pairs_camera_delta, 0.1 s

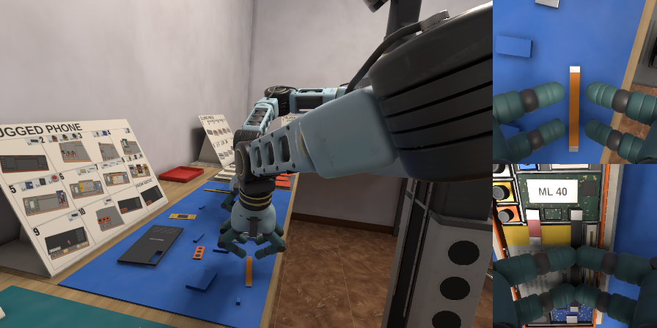R -10 157 778, -6 98 21, -97 -11 22, 0, tips 19 -6 109, 19 7 109, -19 7 109, -19 -7 109. L 8 184 562, -5 87 49, 100 7 -1, 15, tips 19 15 109, 19 -15 109, -19 -16 109, -19 16 109. Base. Camera 326, 6 -98 -21

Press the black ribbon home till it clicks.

R: position x=+0 y=+0 z=+0 thumb thumb_x=+0 thumb_y=+0 thumb_z=-1 index index_x=+0 index_y=-1 index_z=-1 middle middle_x=+0 middle_y=+0 middle_z=-1 ring ring_x=+0 ring_y=+0 ring_z=-1 | L: position x=+0 y=+0 z=+0 grip=+1 thumb thumb_x=+0 thumb_y=+0 thumb_z=+0 index index_x=+0 index_y=+0 index_z=+0 middle middle_x=+0 middle_y=+0 middle_z=+0 ring ring_x=+0 ring_y=-1 ring_z=-1 | base forward=+0 left=+0 turn_left=+0.0
